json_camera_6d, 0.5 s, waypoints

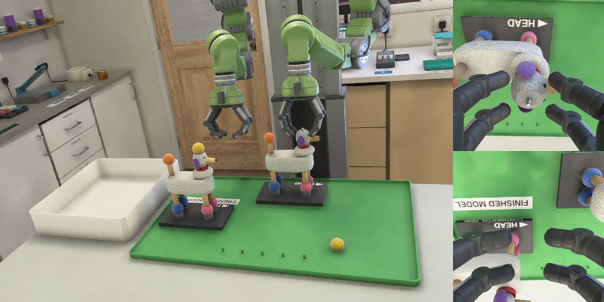R 10 -37 1218, 8 97 21, 94 0 -35, 27, tips 18 -21 131, 18 22 131, -18 21 131, -18 -21 130. L 204 -55 1153, 10 96 27, 94 0 -35, 36, tips 19 26 147, 18 -26 146, -18 -26 147, -18 26 147. Base. Camera 647, -15 -91 -40
{"right": {"position": [0.010, -0.037, 1.218], "rotation": [0.341, -0.224, 0.913, 0.937, -0.003, -0.350], "gripper": 0.027, "thumb": [0.018, -0.021, 0.131], "index": [0.018, 0.022, 0.131], "middle": [-0.018, 0.021, 0.131], "ring": [-0.018, -0.021, 0.130]}, "left": {"position": [0.204, -0.055, 1.153], "rotation": [0.337, -0.291, 0.896, 0.936, 0.000, -0.352], "gripper": 0.036, "thumb": [0.019, 0.026, 0.147], "index": [0.018, -0.026, 0.146], "middle": [-0.018, -0.026, 0.147], "ring": [-0.018, 0.026, 0.147]}, "base": [0.000, 0.000, 0.000]}

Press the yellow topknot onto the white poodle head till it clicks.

{"right": {"position": [0.010, -0.037, 1.218], "rotation": [0.341, -0.224, 0.913, 0.937, -0.003, -0.350], "gripper": 0.027, "thumb": [0.018, -0.022, 0.131], "index": [0.018, 0.021, 0.131], "middle": [-0.018, 0.021, 0.130], "ring": [-0.018, -0.022, 0.130]}, "left": {"position": [0.196, -0.033, 1.077], "rotation": [0.247, -0.261, 0.933, 0.963, -0.041, -0.266], "gripper": 0.043, "thumb": [0.019, 0.029, 0.147], "index": [0.018, -0.029, 0.146], "middle": [-0.018, -0.029, 0.147], "ring": [-0.018, 0.029, 0.147]}, "base": [0.000, 0.000, 0.000]}
